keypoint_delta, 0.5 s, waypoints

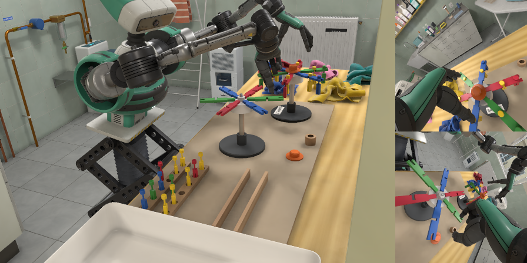R 186 395 1078, 25 97 -5, -3 5 100, 25, tips 15 19 124, 15 75 125, 6 44 74, -10 40 66, -21 39 60. L 324 373 1402, 0 100 -1, -97 0 25, 96, tips 15 12 123, 21 -106 124, 4 -106 125, -13 -107 122, -28 -104 102. Base. Camera 640, -3 44 90, 100 7 0

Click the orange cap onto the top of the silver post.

R566589478493501504503498495t500501500i500500500m500499499r500500500l500500500 L500501500500499500500500500
